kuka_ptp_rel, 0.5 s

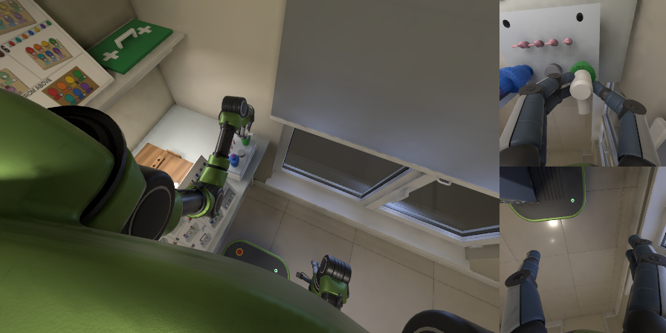R joints -1 -38 112 0 -108 1, 152 -220 -6, 11 0 -99, 99 0 11, 126, tips 0 -75 146, 12 74 147, -12 74 147. L joints 9 14 96 11 -72 164, 605 289 176, -1 1 -100, 99 -12 -1, 23, tips 0 20 145, 12 -20 147, -12 -19 146. Torso joints 709. Base. Head 25 62. Camera 90 27 916, 43 20 -88, 42 -91 0

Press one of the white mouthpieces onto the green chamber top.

R: PTP_REL {A1 0.07, A2 0.03, A3 -0.01, A4 -0.03, A5 -0.02, A6 -0.08}
L: GRIP(34.0)
L: SET_thumb({thumb_x 0.0, thumb_y 5.2, thumb_z 0.3})
L: SET_index({index_x 0.0, index_y -5.8, index_z 0.2})
L: SET_middle({middle_x 0.0, middle_y -5.8, middle_z 0.2})
